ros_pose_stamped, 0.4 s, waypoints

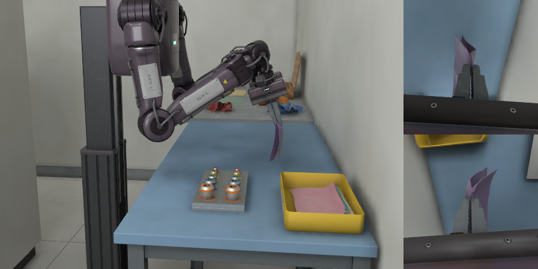R 461 -93 183, 34 0 -94, -94 0 -34, 2. L 463 86 183, 34 0 -94, 94 0 34, 2. Base. Camera 388 -1584 493, -10 97 -23, 99 11 0
right_pose: {position: {x: 0.4614, y: -0.0933, z: 0.1825}, orientation: {x: -0.697, y: 0.696, z: -0.121, w: 0.123}}
right_gripper: {position: 0.0021}
left_pose: {position: {x: 0.4626, y: 0.0860, z: 0.1833}, orientation: {x: 0.698, y: 0.696, z: 0.122, w: 0.119}}
left_gripper: {position: 0.0022}
base: {forward: 0.0000, left: 0.0000, turn_left: 0.000}

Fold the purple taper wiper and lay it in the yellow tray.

right_pose: {position: {x: 0.4618, y: -0.0942, z: 0.1822}, orientation: {x: -0.697, y: 0.696, z: -0.121, w: 0.123}}
right_gripper: {position: 0.0013}
left_pose: {position: {x: 0.4631, y: 0.0853, z: 0.1831}, orientation: {x: 0.698, y: 0.696, z: 0.122, w: 0.119}}
left_gripper: {position: 0.0000}
base: {forward: -0.0132, left: -0.1029, turn_left: -0.075}
